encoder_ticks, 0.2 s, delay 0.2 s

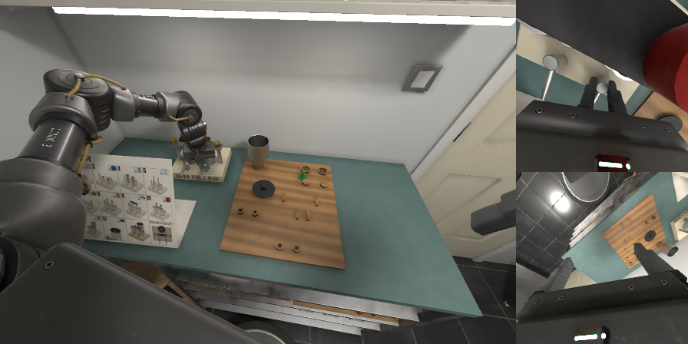R joints 151 41 -78 139 -68 58 -137, 266 -183 488, 11 16 -98, 20 96 18, 110. L joints 96 46 -121 82 -60 -1 -23, 589 447 75, 15 9 -99, 50 -86 0, 21. Torso joints 812. Base. Head 21 46. Camera 125 29 648, 64 25 -72, 36 -93 0
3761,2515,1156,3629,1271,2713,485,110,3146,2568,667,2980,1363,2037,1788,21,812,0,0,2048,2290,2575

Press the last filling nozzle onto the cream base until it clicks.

3762,2515,1156,3629,1271,2714,486,110,3145,2567,668,2979,1360,2039,1787,31,812,0,0,2048,2288,2574
